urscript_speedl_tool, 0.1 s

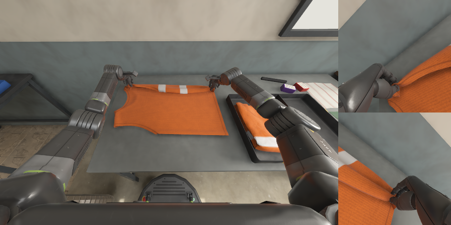R 291 523 599, 0 100 9, 0 -9 100, 0, tips 17 44 124, 21 61 127, 2 56 125, -14 53 122, -29 54 110. L -269 522 637, 0 100 10, -1 10 -100, 0, tips 15 -42 124, 20 -58 127, 3 -56 126, -13 -53 122, -29 -53 110. Base. Head 0 50. Camera 560, 0 80 60, 100 0 0

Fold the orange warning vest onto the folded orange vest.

speedl(in_tool([-0.003, -0.017, 0.000, 0.11, 0.01, 0.00]), a=5) # right
rq_move(127) # right
set_thumb([-0.004, -0.148, 0.005]) # right
set_index([0.002, 0.098, -0.003]) # right
set_middle([0.003, 0.050, 0.000]) # right
set_ring([0.000, 0.057, -0.009]) # right
set_little([0.007, 0.050, -0.009]) # right
speedl(in_tool([0.003, 0.016, 0.002, -0.05, 0.00, 0.00]), a=5) # left
rq_move(122) # left
set_thumb([-0.005, 0.154, 0.006]) # left
set_index([-0.001, -0.106, -0.005]) # left
set_middle([0.000, -0.067, 0.001]) # left
set_ring([0.009, -0.037, -0.006]) # left
set_little([0.012, -0.068, -0.009]) # left
set_base([0.000, 0.000, 0.00])
set_head([0.00, 0.00])
